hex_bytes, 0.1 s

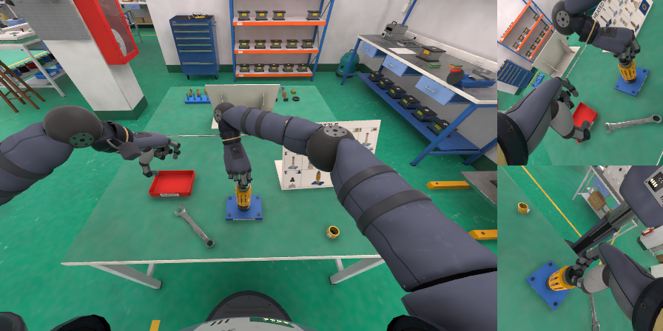R -18 480 369, 0 100 0, 34 0 -94, 12, tips 16 33 124, 24 59 125, 6 61 125, -10 43 56, -22 42 51. L -238 376 337, 0 100 0, -49 0 -87, 38, tips 15 -10 114, 15 -83 115, 7 -44 74, -10 -40 66, -21 -39 60. Base. Head 0 48. Camera 684, 0 74 67, 100 0 0

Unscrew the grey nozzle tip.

800800800800800800D887FB7ED8027FD813801800810803800800800800800800800800800800800800999800800800800800800800800800800800800800800800800800800800800
